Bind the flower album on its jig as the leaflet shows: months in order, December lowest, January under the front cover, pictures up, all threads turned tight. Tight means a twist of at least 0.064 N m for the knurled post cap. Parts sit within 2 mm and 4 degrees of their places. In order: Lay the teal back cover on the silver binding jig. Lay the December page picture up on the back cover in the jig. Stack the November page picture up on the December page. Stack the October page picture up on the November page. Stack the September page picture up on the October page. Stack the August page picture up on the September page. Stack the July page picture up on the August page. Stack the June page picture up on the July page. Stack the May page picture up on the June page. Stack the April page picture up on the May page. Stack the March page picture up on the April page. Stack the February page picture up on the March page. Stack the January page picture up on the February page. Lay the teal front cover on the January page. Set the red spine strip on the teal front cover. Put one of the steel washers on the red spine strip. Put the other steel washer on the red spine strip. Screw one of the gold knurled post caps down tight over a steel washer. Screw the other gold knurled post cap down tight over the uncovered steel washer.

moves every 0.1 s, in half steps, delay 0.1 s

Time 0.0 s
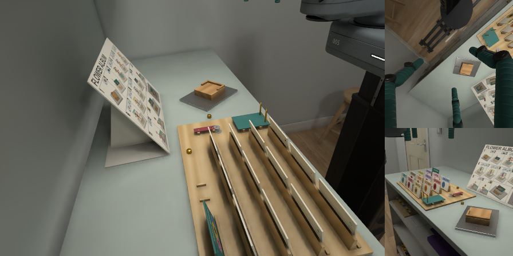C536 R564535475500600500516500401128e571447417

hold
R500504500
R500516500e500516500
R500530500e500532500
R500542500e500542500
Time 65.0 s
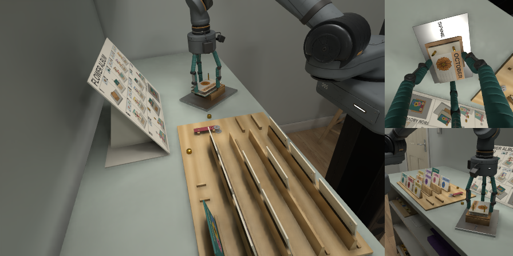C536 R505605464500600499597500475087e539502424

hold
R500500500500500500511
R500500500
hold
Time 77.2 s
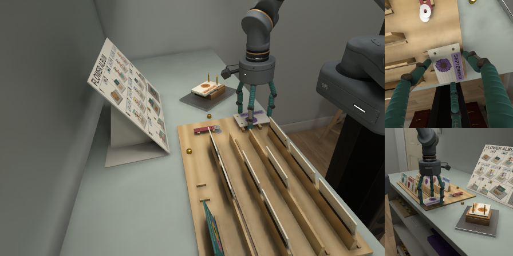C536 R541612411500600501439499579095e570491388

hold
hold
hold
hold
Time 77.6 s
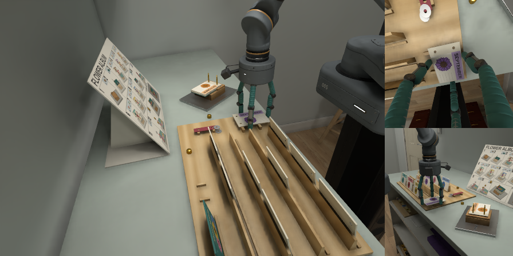C536 R541612412500600501439500579088e570491388

hold
hold
hold
R500482500
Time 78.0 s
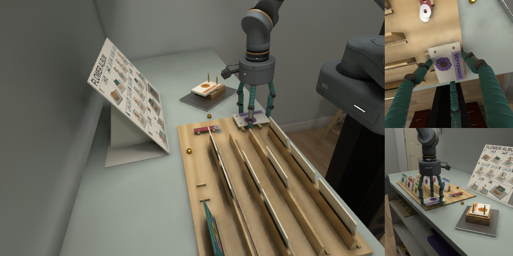C536 R541612412500600501439500579087e570491388

R500462500
R502438500
R502422500
R500416498
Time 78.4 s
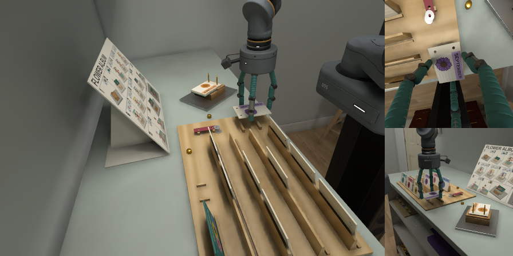C536 R541599412499600501439499579087e575484383

R500420498
R500436500
R500456500
R500480500
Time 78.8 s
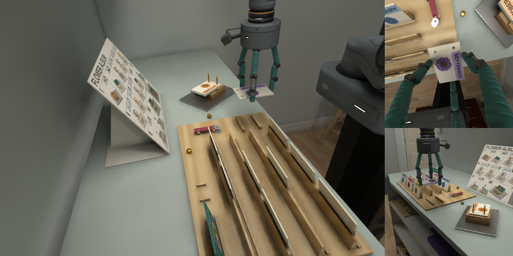C536 R541586411500600501439499579087e580480378

hold
hold
R491500511500480500500
R485498520500458500500
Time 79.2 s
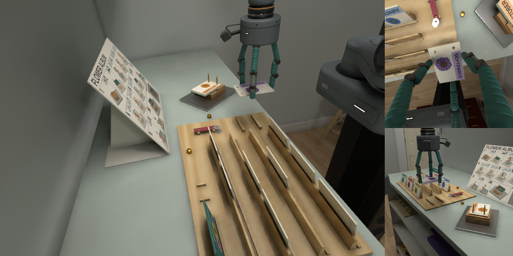C536 R540584412500600501434499575087e580480378

R478500529498438500500
R475500538500424500500
R473500540500418500500
R473500540500418500500
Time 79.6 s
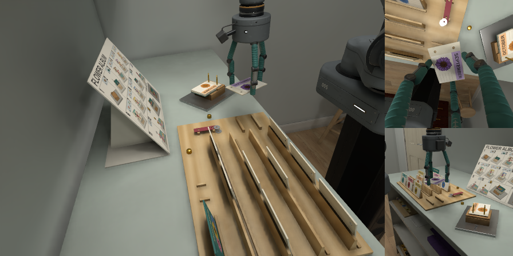C536 R535584420500600500405500530087e574482384

R471500540500418502500
R471500540500418502500e477518527
R473500540500416502500
R473500540500416500500
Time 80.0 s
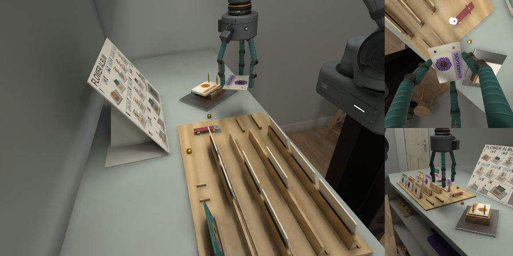C536 R529584428500600500405500468087e568485390

R471500540502416500500
R471500540502418500500
R473500540500418502500
R473500540500416502500
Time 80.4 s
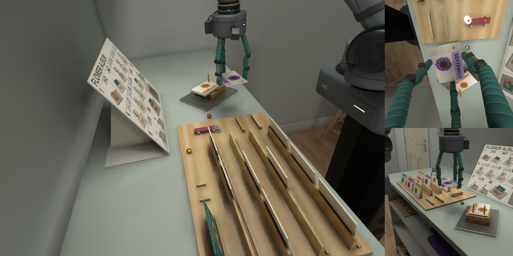C536 R524584436500600500436501423087e563487395

R473500540500416500500
R473500538500418500500
R473500538500418500500
R473500540500416502500e478520531
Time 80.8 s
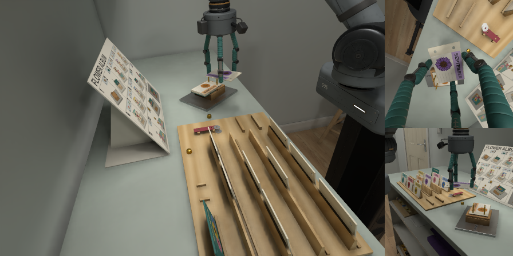C536 R518585445500600500494500400087e556490402

R471498540500416502500
R473500538500418500500
R473500540502418500500
R471500540502416502500
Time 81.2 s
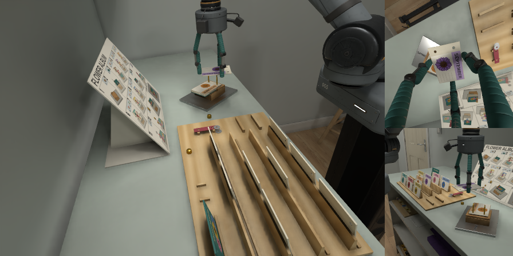C536 R512584453501600500554499416087e550494409

R473500540500416502500
R475504538500420500500
R478522531500438500500
R485542520500458502500
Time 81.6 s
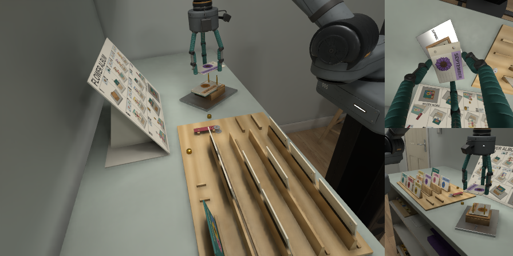C536 R507585462501600500593499462087e545496417

R491544511502478502500
R499534504502492502500
R500518500
hold
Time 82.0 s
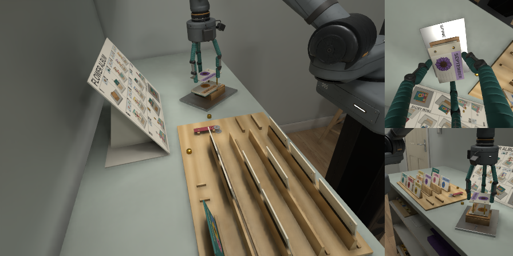C536 R505594464500600500597500476087e542500421

hold
hold
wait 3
R498504498
R498508498498498498500
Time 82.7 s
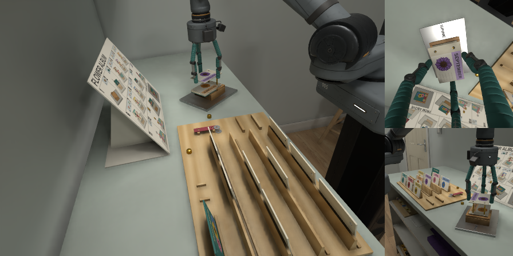C536 R505594464500600500597500476087e542500421

R498512498
R498518500
R500526500
R502532502500502502500
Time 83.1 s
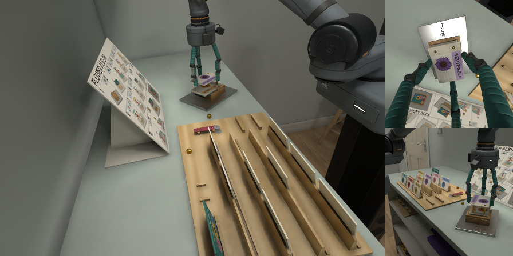C536 R505597464501600499597499477087e541502422

R500534502
R500528500e496522503
R500516500
hold
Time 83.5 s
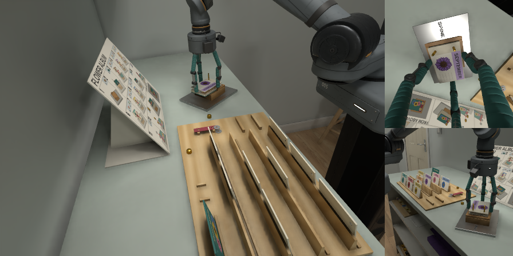C536 R505604464500600499597499476087e540505423

hold
R500500500
R500500500500500498511
hold
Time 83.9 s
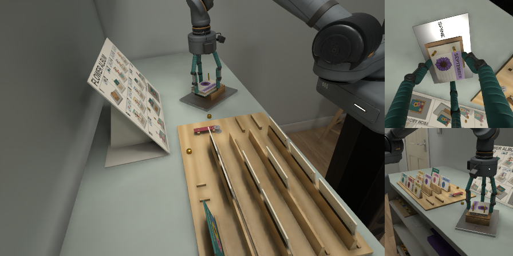C536 R505604464500600499597500476087e540506422

hold
hold
R500500500
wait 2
R500478500
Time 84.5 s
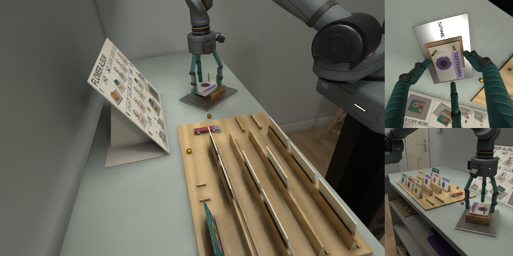C536 R505604464501600499597499476098e540506423

R501454496500502500497
R505438475502508500500
R507436449502516500493
R511456414504528497500
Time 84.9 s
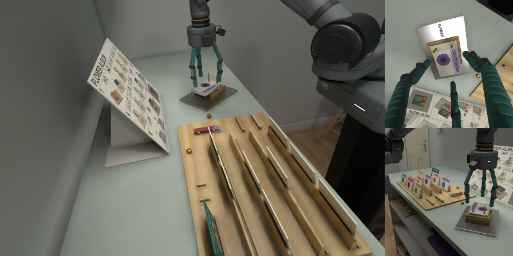C536 R505596462501600500596499473095e542501419

R515484387505536495491
R517498375505540495500
R517498373505540495490
R517498375503540494500e527486416
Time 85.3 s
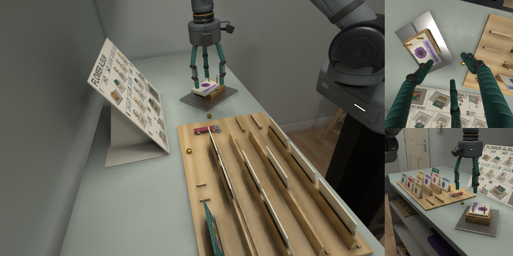C536 R508590440502600504587500450083e548493401

R518498377503540494491e528492420
R517498375505542495500
R517498375505542495492
R517498375503540496500
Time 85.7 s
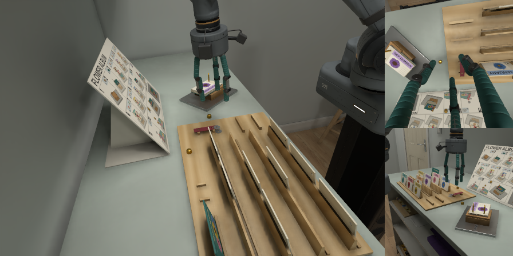C536 R512589409507599507564500424070e556490379

R516500377503540496491
R516500377503540496500
R517498375505540495491
R517498375505542495500
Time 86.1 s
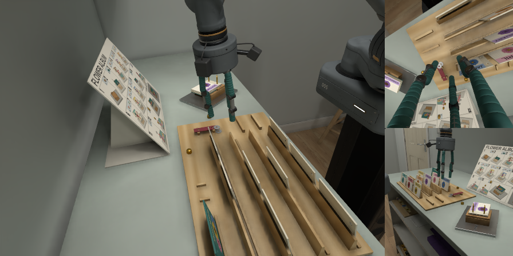C536 R515589382513599508539502408057e559489365

R517498375503542496491e508516442
R515498375504540497500
R517498375504540497491
R517498375503540496500
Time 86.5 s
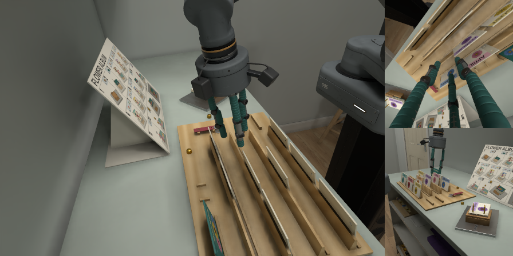C536 R518588357517598508513506401046e560492355

R516498377503540496491
R514498377504540497500
R514498381504540497493
R515500399504534497500
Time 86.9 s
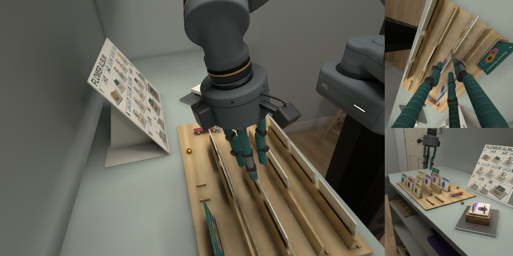C536 R521588330522597506483510402033e559496342

R510504424502526498500e499528466
R507514459498514500500e502522482
R506520485
R502514500498502500500
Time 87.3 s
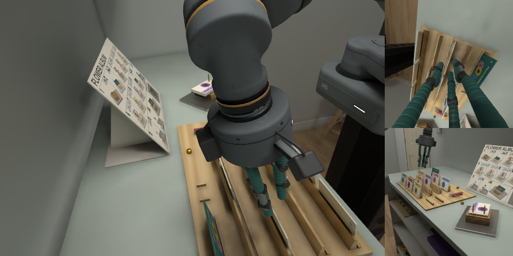C536 R524589313525597504464513408030e558501334

hold
hold
hold
hold
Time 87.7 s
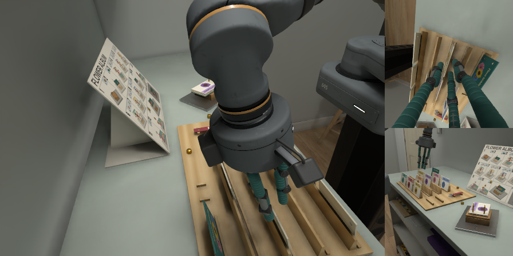C536 R524591313525597503463513408030e558502334

R502518500
R504534497500500500490
R508536499500500502500
R508528503
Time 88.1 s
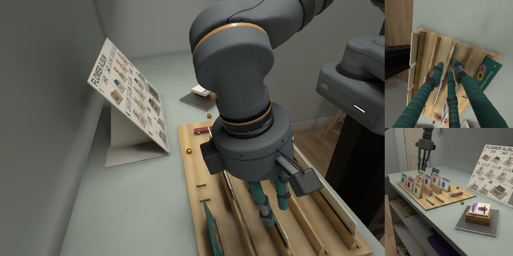C536 R525596312525597503463513408027e558503333

R508516501498500502500
hold
hold
R498498500500500500480
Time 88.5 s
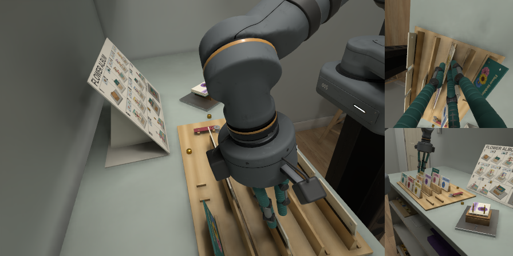C536 R526599313523597503463511408020e559504333

hold
R500500502
hold
hold
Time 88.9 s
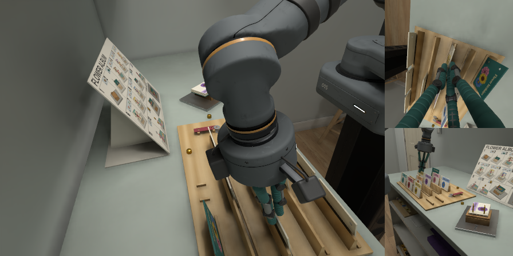C536 R526599313523597503463511408008e560504333

hold
hold
hold
hold
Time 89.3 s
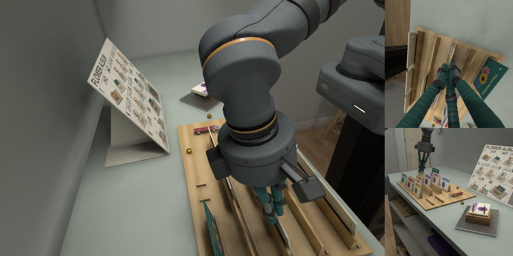C536 R526599313524597503463512408007e559504333

hold
R500478500
R500452500
R500422500
R503406506500504498500
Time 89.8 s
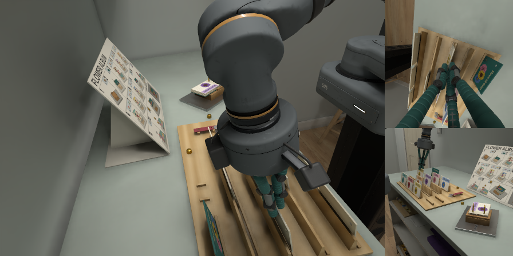C536 R526589313523597503463511408007e561499335

R508422541497518494500
R511452583494536489500
R515480611490548485500
R516498621490552483500e501484583
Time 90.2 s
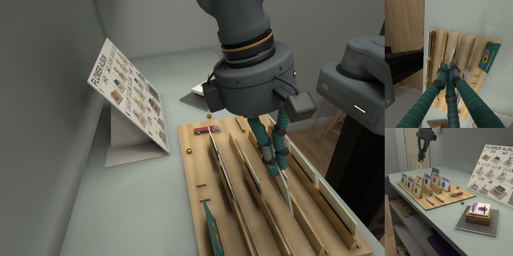C536 R528577325527596495447510415007e564492343

R516506621490552483500
R518506621492552483500
R516506621492552485500
R514506621492552485500
